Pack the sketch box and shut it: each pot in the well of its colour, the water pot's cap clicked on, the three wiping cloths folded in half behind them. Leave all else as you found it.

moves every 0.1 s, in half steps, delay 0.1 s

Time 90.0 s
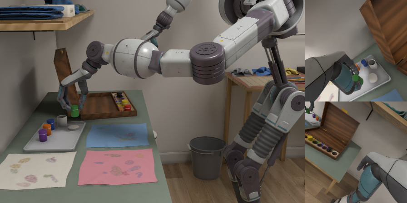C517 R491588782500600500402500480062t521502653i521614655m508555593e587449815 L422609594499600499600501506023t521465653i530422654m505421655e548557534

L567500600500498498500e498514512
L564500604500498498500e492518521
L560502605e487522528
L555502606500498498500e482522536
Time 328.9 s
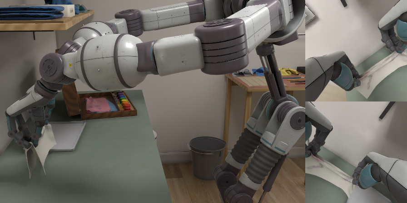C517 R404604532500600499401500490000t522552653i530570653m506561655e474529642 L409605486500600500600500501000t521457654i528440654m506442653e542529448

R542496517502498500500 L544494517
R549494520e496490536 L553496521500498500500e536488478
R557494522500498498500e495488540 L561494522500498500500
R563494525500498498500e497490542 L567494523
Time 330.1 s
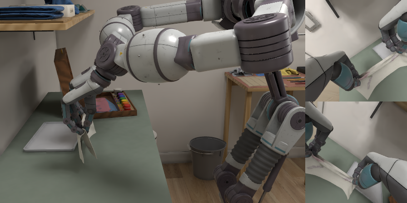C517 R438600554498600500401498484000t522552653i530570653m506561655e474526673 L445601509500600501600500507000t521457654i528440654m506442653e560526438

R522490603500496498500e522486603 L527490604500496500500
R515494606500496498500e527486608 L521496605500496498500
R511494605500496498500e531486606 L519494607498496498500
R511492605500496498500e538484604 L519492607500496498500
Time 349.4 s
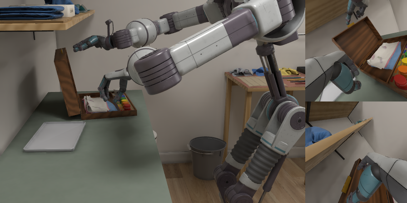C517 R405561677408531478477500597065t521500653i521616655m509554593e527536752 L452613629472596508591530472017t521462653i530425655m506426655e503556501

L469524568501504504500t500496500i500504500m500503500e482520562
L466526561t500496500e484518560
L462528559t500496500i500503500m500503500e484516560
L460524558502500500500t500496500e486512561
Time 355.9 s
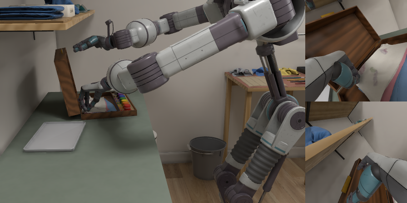C517 R405560677408531478477500597065t521500653i521616655m509554593e527536752 L420631653470595510590531470000t520449653i528437655m506441653e496562532

L510474500
L518470499t504476490
L529472497e497486483
L536474494t501495498i497501498m500497500e497486481
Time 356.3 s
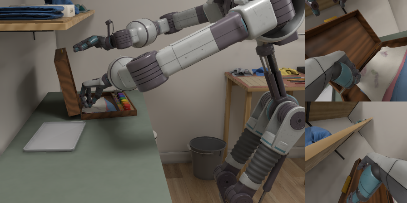C517 R405561677408531478477500597065t521500653i521616655m509554593e527536752 L423626653470595510590531470000t521448653i533439655m506441653e496560529

L534478493t501495499
L529482497t501490497i497505497m500499500
L518488499t502486495i499510496m500503499
L512494500t501494498i500506498m500501500
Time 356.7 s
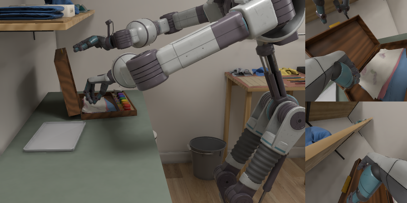C517 R405560677408531478477500597065t521500653i521616655m509554593e527536752 L429621652470595510590532470000t521447652i530435655m506438653e496559527

Lt500501499i500502499m500499500
hold
L500500498
hold
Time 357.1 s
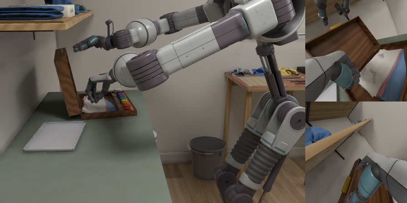C517 R405560677408531478477500597065t521500653i521616655m509554593e527536752 L430621652470595510590531470000t520449652i531435654m506437653e496559526

Li500501500
R498500500 L505498497
R496500499e501512496 L512496490
R490500498e499518494 L524490480
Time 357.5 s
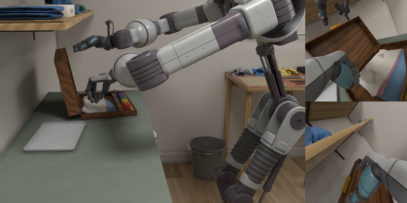C517 R404560677408531478477500597065t521500653i521616655m509554593e527537752 L431620651470595510590531470000t520449652i531435655m506437653e496559525

R488500498e497520493 L534486467i500502499
R482498497e493520491 L548480457e508492449
R479498494e492520489 L555478448t501498500e514488439
R477496494e490518486 L560472445e517486436
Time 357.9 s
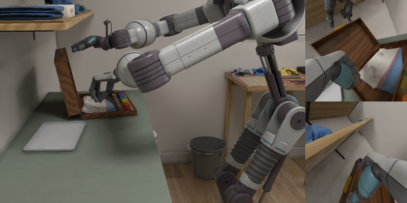C517 R401560677408531478477500597065t521500653i521616655m509554593e526541750 L439617644470595510590532470000t520449652i531435654m506437653e498558515

R477500494e490520486 L562474441e521490435
R476502496e490522486 L561476437e521490433
R476498496t500501500e490522486 L555474436e523486433
R480500497t500503500i500499500e492522487 L543478436498498498500t500501500i499500500m500498501e522486439
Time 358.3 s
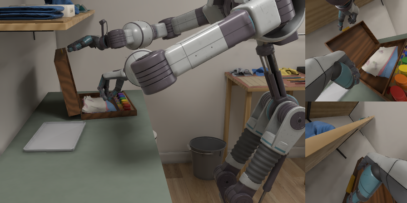C517 R396560676408531478477500597065t521500653i521616655m509554593e524545747 L451612632470595510590532470000t521449652i531435655m506437654e503556501

R486500498t500507501i500495501m500500498e496520489 L530480438499494496500t500503500i500498500m500496501e521484445
R490504496t500501500i500501500m500500501e498520489 L520484438499492494500t500508501i500492501m500492501e520484451
R492502499t500498500i500501500m500500501e499520492 L514484438499490494500t501504501i500496500m500496500e522484453
R492502499t500499500i500501500m500500501e499520492 L508486437499490494500t501505501i500495500m500495500e522484453
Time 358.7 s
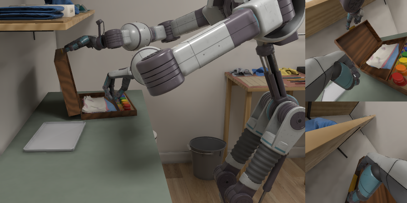C517 R394560675408531478477500597060t521504654i521615655m509554592e523549745 L457608619472596509592530474003t520454653i531430655m506431654e508553490

R492502499t500505500i500495500m500500498e501520492 L506488436499490494500t500502500m500498500e522482455
R492502497t500499500i500500499m500500499e500520490 L505488436497490493500t500504500i499495500m500495500e524482455
R494502497t500502500i501500500e502520490 L503486434497490493500t500501500i499499500m500498500e526480454
R494502499t500497500i500502500m500500501e502520490 L505488434499490494500t500504500i499496500m500496500e528480454
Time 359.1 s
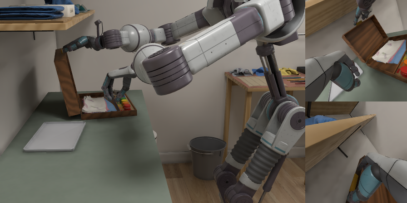C517 R392561675408531478477500597060t521504654i521613655m509554592e523553744 L459605606475597506595526480011t521458653i530426655m506427654e513549481

R494506499e502522490 L505488434499490494500t501501500i500499500m500498500e528480454
R492502499e500522490 L505488436499490494500t500505500i500495500m500495500e528480456
R492502497i500501500e500522490 L505486436499490496500t500501500i500499500m500498500e530480456
R492502497t500501500i501500500e500520488 L505488434499490496500t500504500i500496500m500496500e531478457
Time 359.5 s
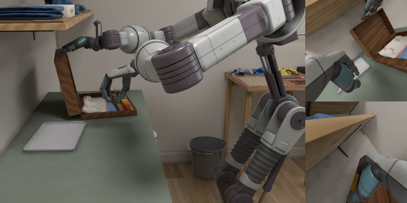C517 R391561675408532478477500597062t521502654i521614655m509554593e524557742 L460603592479598504597522487017t521461653i530423655m506423654e519545471

R492502499t500507500i500494500m500500498e500520488 L505486434499490494500t500501500i500499500m500499500
R492502499t500500499i500499500m500500501e502520488 L505488434499490494500t500505500i500495500m500496500
R492504497t500503500i500497500m500500499e502522488 L505488436499490494500t500502500i500499500m500499500
R492502497t500496500i500502500m500500501 L504488438499490494500t500505500i500496500m500496500
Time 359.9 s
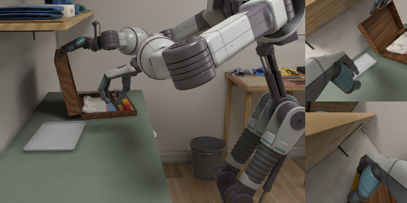C517 R389562674408531478477500597058t521505653i521612655m509554592e524561739 L461600579482598502598518494024t521464653i530420655m506420654e527541462

R494504499 L504488440499490494500t500501500i500499500m500499500
R494502501 L503490446499492496500t501504500i500495500m500495500
R496502499 L503492456498494498500t501501500i500499500m500499500
L503494472498496498500t500504500i500496500m500496500
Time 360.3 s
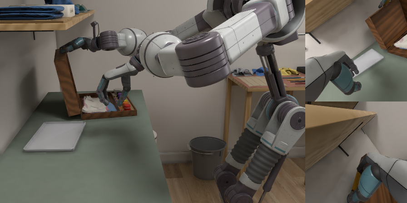C517 R388562674408531478477500597061t521503654i521613655m509554593e523562738 L462598567485599501599515500031t521467653i530416655m506416654e534538456

R498500500 L501496482498496498500t500507500i500494500m500494500
R498500500 Lt500510500i500490500m500490500
Lt500511500i500489500m500489500
Lt500508500i500492500m500492500
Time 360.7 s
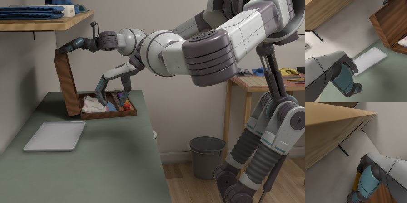C517 R388563674408531478477500597061t521503654i521613655m509554593e523562738 L463597564486599500599514502047t521475653i530408655m506408654e535537455

Lt500505500
hold
hold
R504500501t500502500i500499500
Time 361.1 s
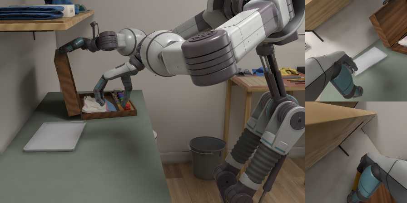C517 R388562674408531478477500597061t521503654i521613655m509554593e523562738 L463597564486599500599514502059t521482653i530402655m506402654e535537455

R506500501e507514497
Rt501510501i501491501m500500497
R502500500t500501500i500500499m500500501
Rt500501499i500499499m500500501
